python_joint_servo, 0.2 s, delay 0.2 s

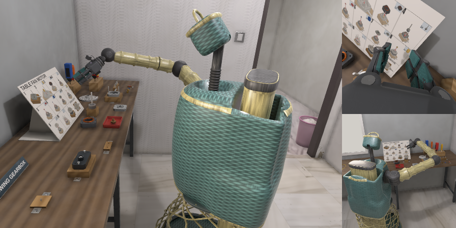R joints 103 49 91 93 111 47 -16, 898 -126 1004, 45 67 -59, 83 -55 1, 49. Torso joints 423. Base. Camera -164 948 1397, 36 -85 -38, -91 -41 6
arm.servo_j([1.794, 0.848, 1.581, 1.615, 1.944, 0.817, -0.278])
arm.gripper.move(0.049)
torso.move(0.423)
base.move(0.000, 0.000, 0.000)

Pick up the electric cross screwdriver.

arm.servo_j([1.771, 0.846, 1.588, 1.464, 1.896, 0.800, -0.272])
arm.gripper.move(0.053)
